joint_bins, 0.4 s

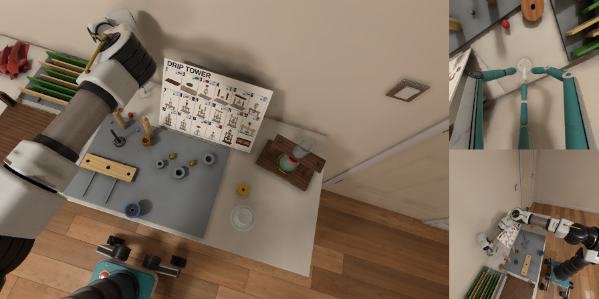R joints 80 102 -115 70 106 -58 21, 152 -856 100, 0 0 -100, 53 -85 0, 40, tips 0 -27 199, 23 13 199, -22 13 199. Torso joints 449. Base. Camera -290 -290 1001, 1 -38 -92, -95 -28 10

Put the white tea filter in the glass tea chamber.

128 128 128 128 128 128 128 27 128 134 128 121 124 126 135 124 126 128 128 128 128
